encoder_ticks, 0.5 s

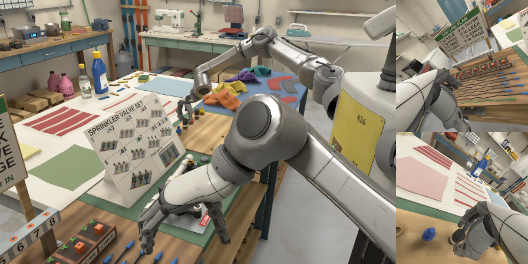R joints 79 91 -116 71 -99 32 -117, 566 -716 903, 0 0 -100, 64 -77 0, 37, tips 14 24 134, 26 77 135, 7 77 135, -11 43 71. L joints 56 86 -32 133 75 -84 61, 560 333 1179, 0 0 -100, -100 0 0, 104, tips 9 10 133, 25 -112 135, 7 -113 135, -11 -113 131. Torso joints 735. Base. Camera 560 716 1567, -4 -89 -46, -100 4 1
2942,3082,732,2858,918,2409,719,37,14,24,134,26,77,135,7,77,135,-11,43,71,2681,3029,1686,3561,2902,1095,2746,104,9,10,133,25,-112,135,7,-113,135,-11,-113,131,735,0,0,2048

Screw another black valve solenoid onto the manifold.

2936,3076,731,2857,909,2403,731,33,15,27,134,26,75,135,7,74,135,-11,44,71,2682,3029,1686,3562,2902,1095,2747,104,9,10,133,25,-112,135,7,-113,135,-11,-113,131,735,0,0,2048
